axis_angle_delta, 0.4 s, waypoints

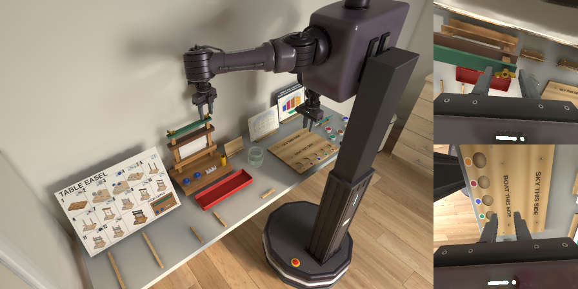R 193 -72 932, 0 -2 -100, 100 0 0, 28. L 456 352 1066, 0 0 -100, 17 -98 0, 46. Base. Camera -463 873 1797, 64 -39 -66, -57 -82 -7

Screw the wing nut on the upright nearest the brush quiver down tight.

right position: 0.0 -0.1 0.0; rotation: 0.96 -0.28 -0.02 0.9
left position: 0.0 0.0 0.0; rotation: -0.10 -0.15 -0.98 0.3; gripper: 0.6
base: 0.0 0.0 0.0
